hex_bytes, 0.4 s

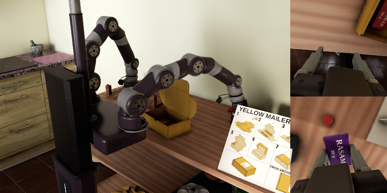R 459 733 1489, 22 97 -7, -24 -1 -97, 55. L -100 703 1752, -4 100 -4, 63 0 -78, 76. Base. Camera 845, -1 36 93, 100 3 0

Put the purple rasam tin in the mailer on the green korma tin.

7FA7FD7FC8008008007A57FF7F98018008008003197AFC9D6E6
